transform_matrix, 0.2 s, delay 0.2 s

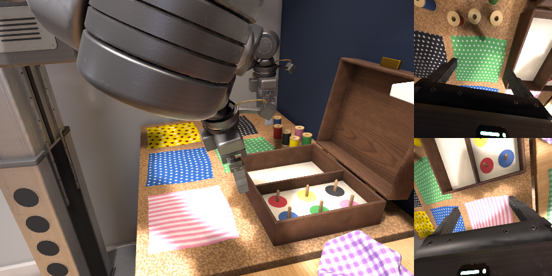R 412 -206 145, 21 25 -95, 12 -97 -23, 110. L 546 94 139, 0 0 -100, 0 -100 0, 110. Camera 346 -706 461, 2 90 -44, 100 -5 -6
right matrix: 0.971 0.120 0.206 0.412 0.066 -0.965 0.252 -0.206 0.229 -0.231 -0.945 0.145; gripper: 0.110
left matrix: 1.000 0.000 0.000 0.546 0.000 -1.000 0.000 0.094 0.000 0.000 -1.000 0.139; gripper: 0.110

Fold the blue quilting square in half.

right matrix: 0.927 0.044 0.372 0.403 -0.134 -0.888 0.440 -0.089 0.350 -0.458 -0.817 0.137
left matrix: 1.000 0.000 0.000 0.546 0.000 -1.000 0.000 0.095 0.000 0.000 -1.000 0.139
